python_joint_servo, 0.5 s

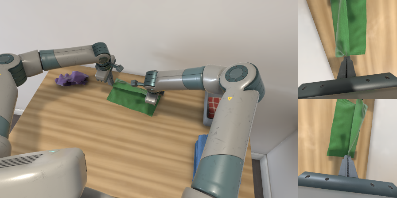R joints 102 13 -126 96 -108 52 6, 694 -33 71, 39 3 -92, 92 -5 39, 2. L joints 82 33 -94 84 74 -74 -38, 730 214 60, 20 2 -98, -98 4 -20, 2. Torso joints 713. Base. Camera 55 -149 961, 57 13 -81, 26 -97 2
right.servo_j([1.776, 0.222, -2.204, 1.668, -1.893, 0.901, 0.096])
right.gripper.move(0.002)
left.servo_j([1.434, 0.585, -1.649, 1.474, 1.289, -1.294, -0.671])
left.gripper.move(0.002)
torso.move(0.713)
base.move(0.000, 0.000, 0.000)

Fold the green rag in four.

right.servo_j([1.684, 0.250, -2.179, 1.847, -2.215, 1.031, 0.408])
right.gripper.move(0.006)
left.servo_j([1.406, 0.610, -1.661, 1.529, 1.328, -1.318, -0.685])
left.gripper.move(0.001)
torso.move(0.712)
